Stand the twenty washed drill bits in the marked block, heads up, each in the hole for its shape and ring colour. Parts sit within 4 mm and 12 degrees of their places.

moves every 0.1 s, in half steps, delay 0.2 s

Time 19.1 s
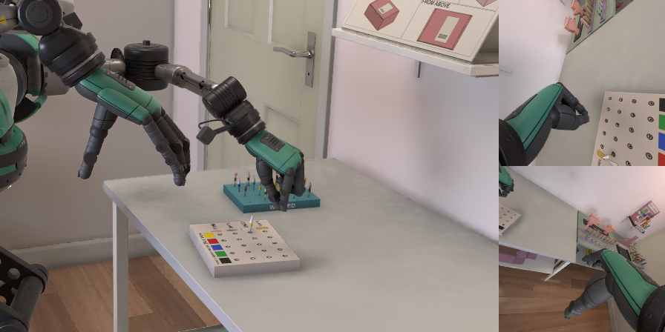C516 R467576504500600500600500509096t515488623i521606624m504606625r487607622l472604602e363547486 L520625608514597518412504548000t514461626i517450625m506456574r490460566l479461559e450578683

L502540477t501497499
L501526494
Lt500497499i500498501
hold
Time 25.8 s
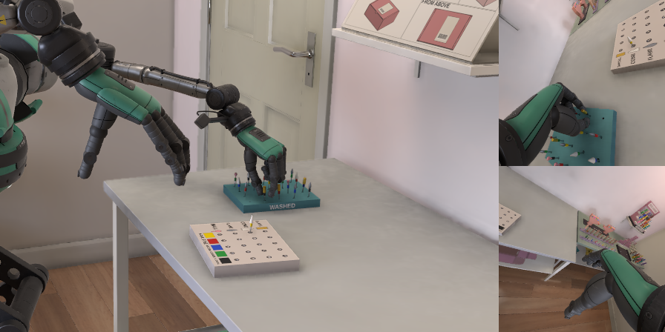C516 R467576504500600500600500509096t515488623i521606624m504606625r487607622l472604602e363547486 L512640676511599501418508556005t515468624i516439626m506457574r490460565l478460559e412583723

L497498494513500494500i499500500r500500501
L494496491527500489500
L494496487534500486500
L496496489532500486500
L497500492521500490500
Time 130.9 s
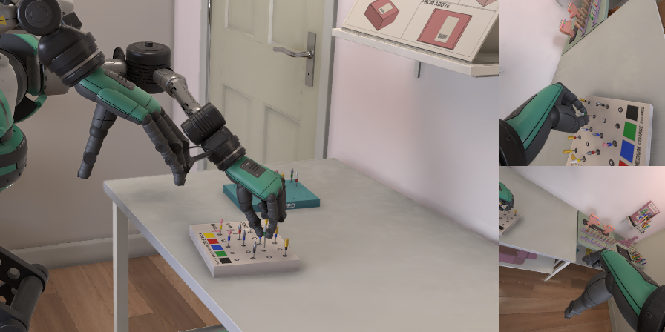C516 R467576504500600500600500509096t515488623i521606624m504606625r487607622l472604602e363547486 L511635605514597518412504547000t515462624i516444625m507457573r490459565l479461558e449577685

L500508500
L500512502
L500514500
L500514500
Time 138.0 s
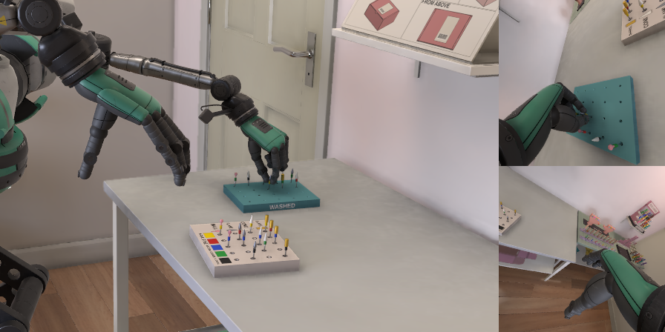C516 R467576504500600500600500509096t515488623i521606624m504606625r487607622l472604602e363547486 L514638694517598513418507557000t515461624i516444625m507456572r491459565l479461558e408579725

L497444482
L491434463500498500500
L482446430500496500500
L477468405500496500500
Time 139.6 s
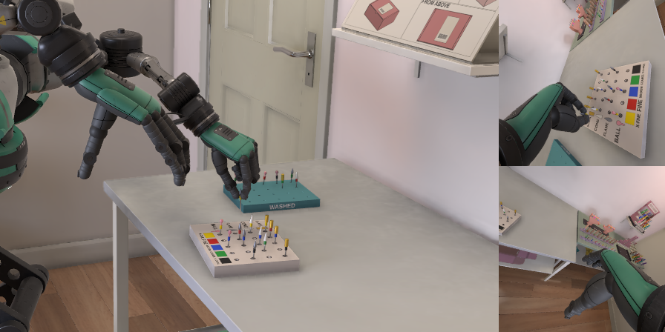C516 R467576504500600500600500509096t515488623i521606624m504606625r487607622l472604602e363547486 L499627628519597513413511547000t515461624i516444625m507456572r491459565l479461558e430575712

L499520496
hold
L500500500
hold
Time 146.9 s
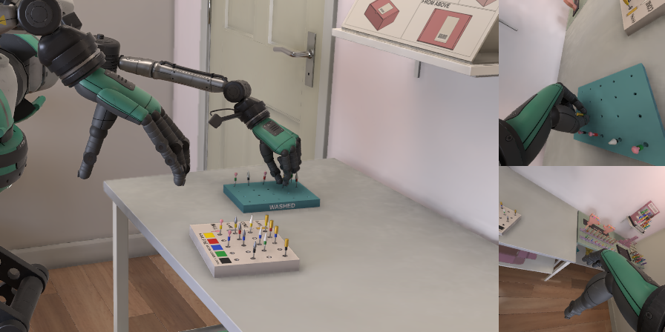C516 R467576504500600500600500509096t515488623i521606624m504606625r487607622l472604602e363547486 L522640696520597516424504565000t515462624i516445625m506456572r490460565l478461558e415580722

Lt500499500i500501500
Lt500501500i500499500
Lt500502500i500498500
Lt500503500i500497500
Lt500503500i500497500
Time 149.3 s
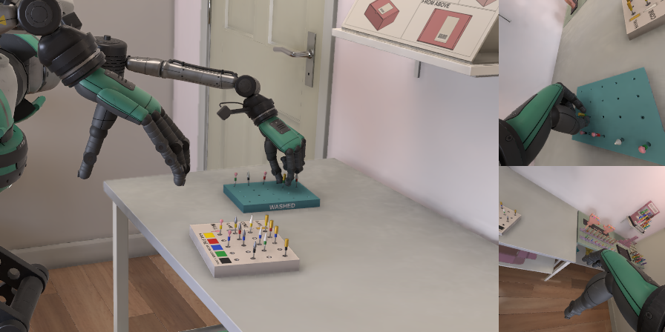C516 R467576504500600500600500509096t515488623i521606624m504606625r487607622l472604602e363547486 L523640697510599512424499565000t515463624i516443625m507456574r490460566l478461559e420580719

Lt500501500i501505500
Lt500499499i500501499m500500499l501500500
Li500501499r500500499l501500499
Li500500499m500500498
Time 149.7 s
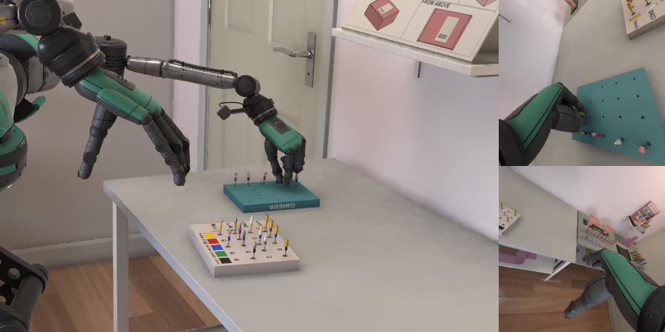C516 R467576504500600500600500509096t515488623i521606624m504606625r487607622l472604602e363547486 L523640697510599512424499565000t515463625i516446626m507456574r490460566l478461559e420580719

Li500499499
hold
L498498500497500496500t501497499
L496494503496500490500
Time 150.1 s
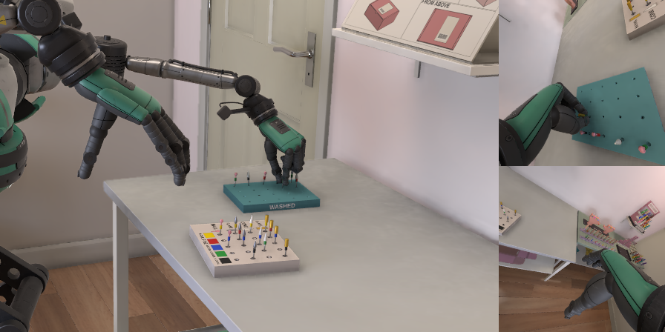C516 R467576504500600500600500509096t515488623i521606624m504606625r487607622l472604602e363547486 L523640697510599512424499565000t515464625i517448626m507456573r490460565l479461559e420580719

L494484503498500488500
L496472501
L499454492
L499436480500498500500
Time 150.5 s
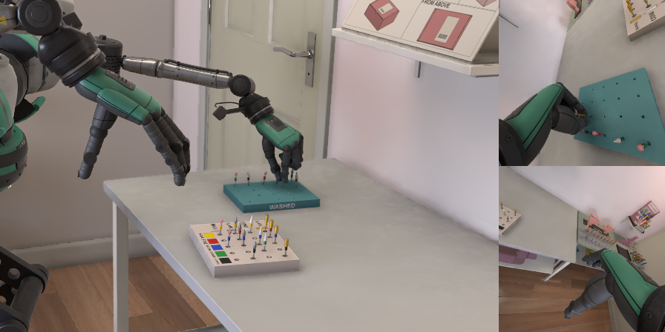C516 R467576504500600500600500509096t515488623i521606624m504606625r487607622l472604602e363547486 L522637697516598510424505565000t515465624i517448626m507456572r490460565l479461559e416580721

L498436454500496500500
L496454421500494500500e511476494
L494476397500494500500e520478488
L495490389500494500500e524484486
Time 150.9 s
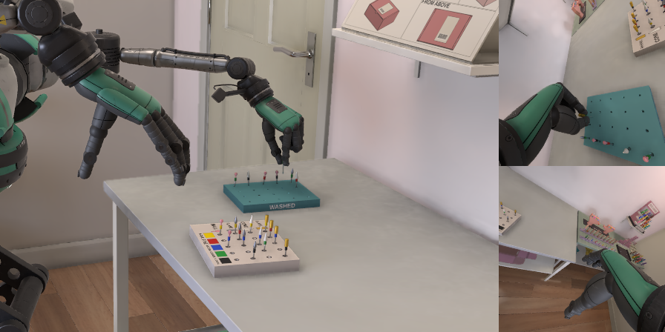C516 R467576504500600500600500509096t515488623i521606624m504606625r487607622l472604602e363547486 L522626688515598511423505563000t515465624i517448626m507456572r490460565l479461559e417576721

L495498389498494500500e531488480
L495502389498492500500
L495498389500490498500
L495500389500490500500
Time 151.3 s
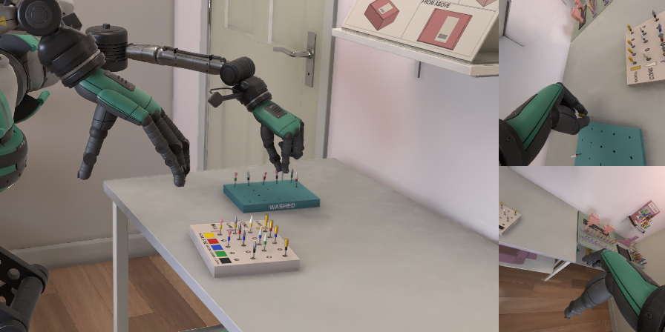C516 R467576504500600500600500509096t515488623i521606624m504606625r487607622l472604602e363547486 L521624665515598511420506559000t515465624i517448626m507456572r490460565l479461559e423573717

L495498389500492500500
L495500389500492500500e551488453
L495500389500492498500e553486444
L495498389498492498500e550490440
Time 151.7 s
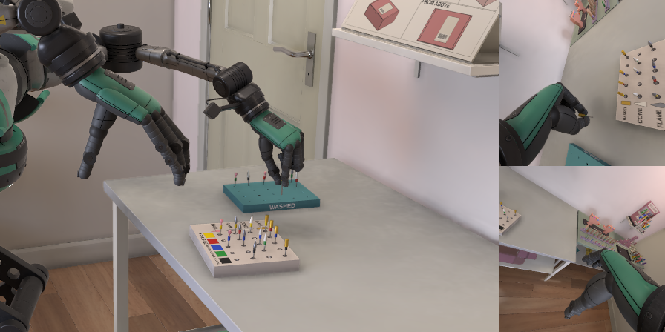C516 R467576504500600500600500509096t515488623i521606624m504606625r487607622l472604602e363547486 L520625642514598513416505554000t515465624i517448626m507456572r490460565l479461559e433571709

L495498389498492498500e549496434
L495504391500492500500e550500426
L495518401500494500500e544504427
L496536418500496500500e534512437
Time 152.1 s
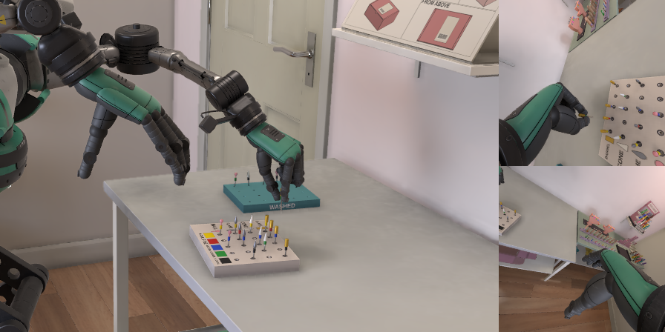C516 R467576504500600500600500509096t515488623i521606624m504606625r487607622l472604602e362547486 L519625622515598513413506550000t515465624i517448626m507456572r490460565l479461559e441570699

L497544446500496498500e523518455
L497540474
L499526492
L500512500
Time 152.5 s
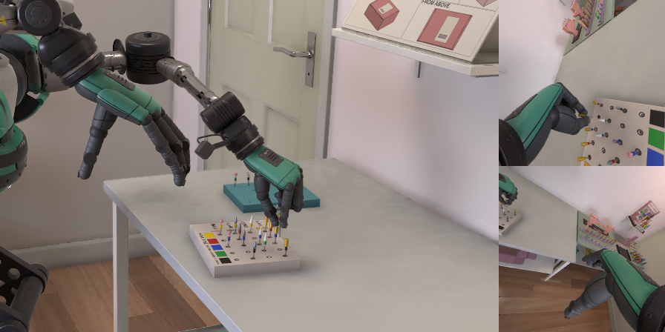C516 R467576504500600500600500509096t515488623i521606624m504606625r487607622l472604602e363547486 L519633607514598514412506547000t515465624i517448626m507456572r490460565l479461559e449573685

hold
hold
L500498500
hold
hold
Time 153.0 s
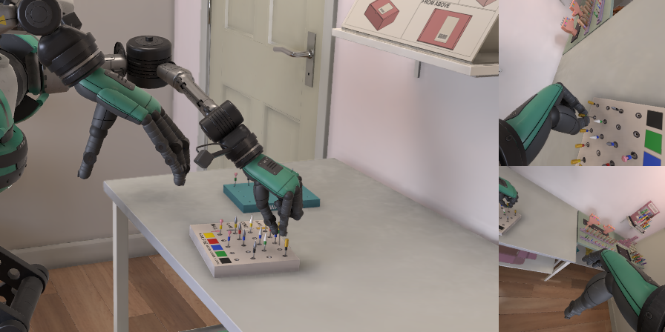C516 R467576504500600500600500509096t515488623i521606624m504606625r487607622l472604602e363547486 L519634606515598514412507547000t515465624i517448626m507456572r490460565l479461559e449574685

L502504500503500506500
L506510497505500507500
L504514497505500505500
L502514500
L498514500
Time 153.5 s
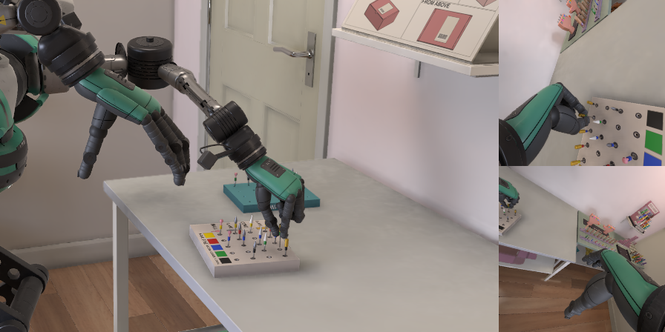C516 R467576504500600500600500509096t515488623i521606624m504606625r487607622l472604602e363547486 L519636606511598516412502547000t515465624i517448626m507456572r490460565l479461559e450574683

L498514500
L500510500
hold
L500500500
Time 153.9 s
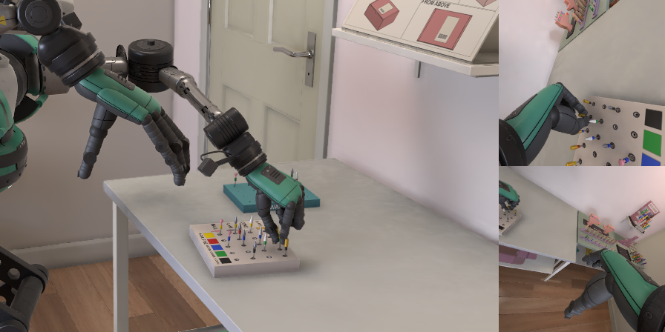C516 R467576504500600500600500509096t515488623i521606624m504606625r487607622l472604602e363547486 L519639606511598516412502547000t515465624i517448626m507456572r490460565l479461559e450575682

hold
hold
hold
Lt501498500i500499500
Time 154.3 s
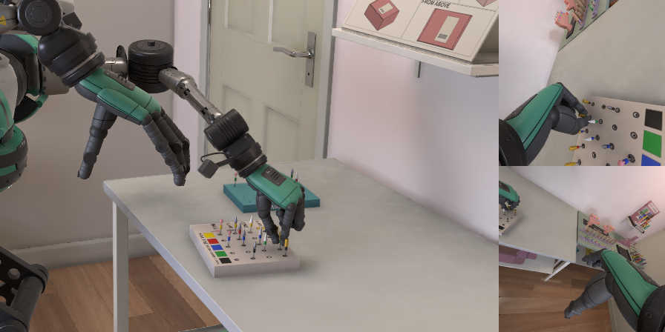C516 R467576504500600500600500509096t515488623i521606624m504606625r487607622l472604602e363547486 L519639606511598516412502547000t515465624i517448626m507456572r490460565l479461559e450576682

Lt499500500i500499500
Lt500501500
Lt500501500i499497501
Lt500502499i499496501
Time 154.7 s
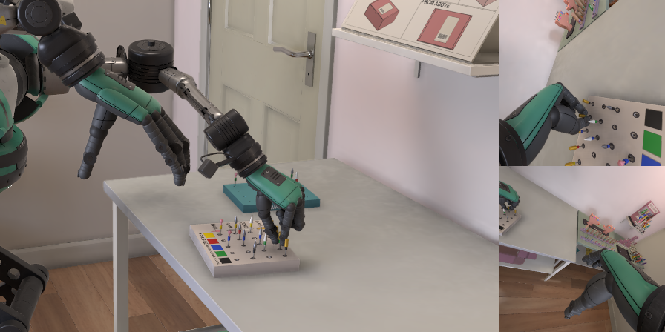C516 R467576504500600500600500509096t515488623i521606624m504606625r487607622l472604602e363547486 L519639606511598516412502547000t514466625i517449625m507456572r490460565l479461559e450576682

Lt500502499i499494501
Lt501505499i499489500m500500501r500500501
Lt501502500l500500501
Lt500500501i499493499
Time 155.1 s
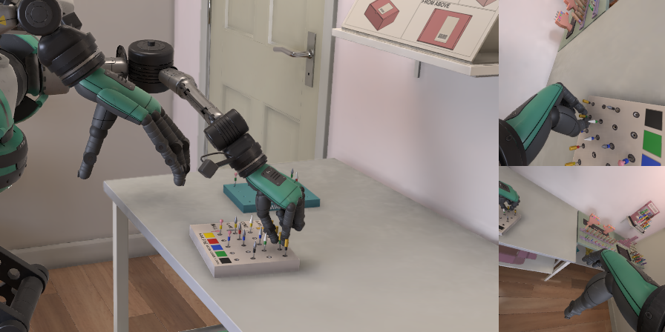C516 R467576504500600500600500509096t515488623i521606624m504606625r487607622l472604602e363547486 L519639606511598516412502547001t514468624i516447626m507456572r490460565l479461559e450576682

Lt500497500i500498499m500500501
L500490500
L500474500t500498500
L500456512
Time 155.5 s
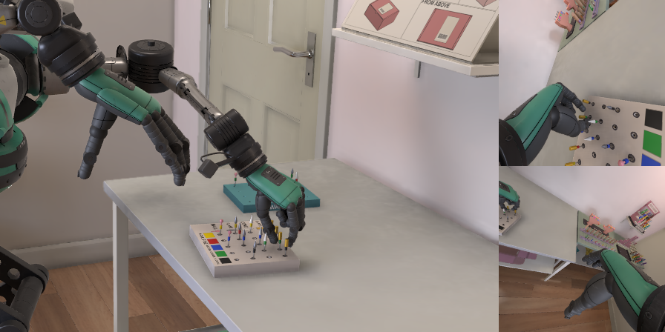C516 R467576504500600500600500509096t515488623i521606624m504606625r487607622l472604602e363547486 L519638606511598516412502547005t515468624i516439625m507456574r490460566l478461559e450575682

L502444532500502500500e487470529
L504450560498504500500e476474549
L509470588498504498500e465486567
L512488605498506498500
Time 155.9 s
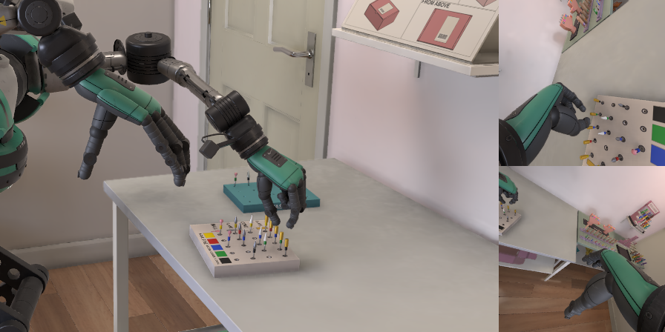C516 R467576504500600500600500509096t515488623i521606624m504606625r487607622l472604602e363547486 L520629613511598516412502548005t515467625i516439625m507456574r490460566l478461559e448571688

L513500611498508498500
L513500609496508499500
L511500610498508498500e450504562
L511498610498508498500
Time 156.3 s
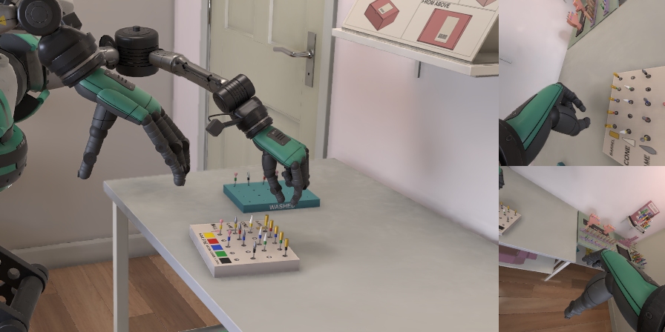C516 R467576504500600500600500509096t515488623i521606624m504606625r487607622l472604602e363547486 L523627635514598513415505552005t515467625i516439625m507456574r490460566l478461559e438572703

L511498610497508496500
L511500610495508497500
L512500612496508499500
L512500612498508498500
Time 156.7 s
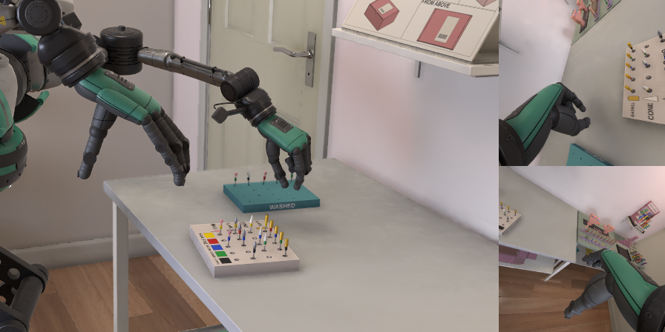C516 R467576504500600500600500509096t515488623i521606624m504606625r487607622l472604602e363547486 L525627657516598510418508557005t515467625i516439625m507456574r490460566l478461559e428574713

L513500609497508496500e471508521
L513502609498508498500
L511500610498508498500
L510504602498506498500
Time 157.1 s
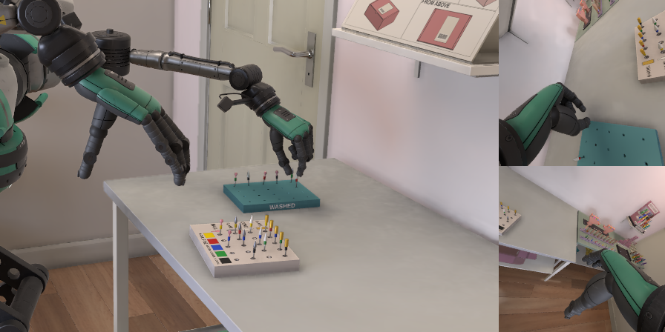C516 R467576504500600500600500509096t515488623i521606624m504606625r487607622l472604602e362547486 L527627680518598506422511561005t515467625i516439625m507456574r490460566l478461559e422576718

L510510594500506498500
L508518570500504498500
L505524540
L503520518
